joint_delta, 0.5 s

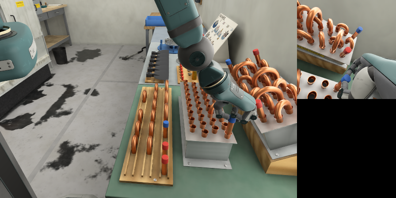R joints 34 54 99 -12 20, 587 -321 132, 16 14 -98, 65 -76 0, 6, tips 18 32 106, 19 61 107, 7 45 63. Torso joints 847. Base. Camera 194 -583 468, 39 75 -53, 89 -46 -1

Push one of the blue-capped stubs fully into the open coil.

R500502500500500504t500497501i499503500m500499503 B500500500
